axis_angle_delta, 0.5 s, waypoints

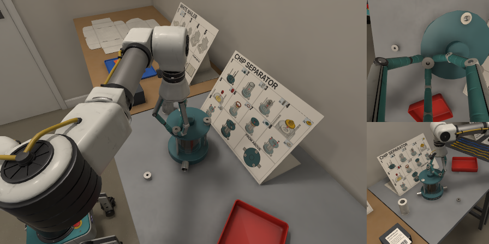R 595 -204 170, 0 0 -100, 92 -38 0, 22, tips 0 -17 198, 15 9 199, -15 9 198. Base. Camera 421 -658 705, 28 64 -72, 91 -41 -1

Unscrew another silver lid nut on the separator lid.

position: 0.0 0.0 0.0; rotation: 0.00 0.00 1.00 79.9; gripper: 0.8; thumb: 0.0 1.8 -0.6; index: -2.2 -1.5 -0.9; middle: 2.3 -1.3 -0.9
base: 0.1 0.0 0.0
